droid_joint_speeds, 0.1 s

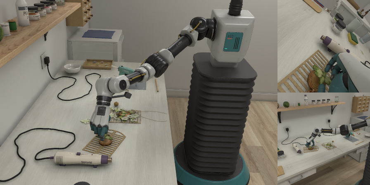R joints 54 42 39 45 -62 -30, 573 -625 26, 0 0 -100, 100 -9 0, 18, tips 17 23 106, 17 70 107, 6 44 64, -10 42 57, -22 41 52. Torso joints 251. Camera 1586 -466 739, -90 -2 -44, -3 100 3

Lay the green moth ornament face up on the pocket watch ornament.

[-0.12, 0.02, 0.18, 0.03, -0.04, 0.10, 0.96, 0.000, 0.000, 0.000, 0.000, 0.000, 0.000, 0.000, 0.000, 0.000, 0.000, 0.000, 0.000, 0.000, 0.000, 0.000, 0.000]
